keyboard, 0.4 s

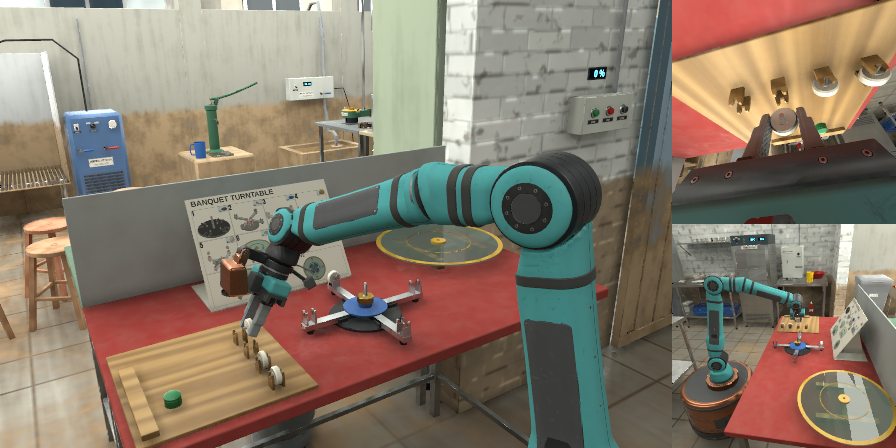R -198 549 1021, -43 87 -25, 50 0 -86, 35. Camera 626, -1 30 95, 100 3 0

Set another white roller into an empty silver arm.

> d63 r8 w55 x13
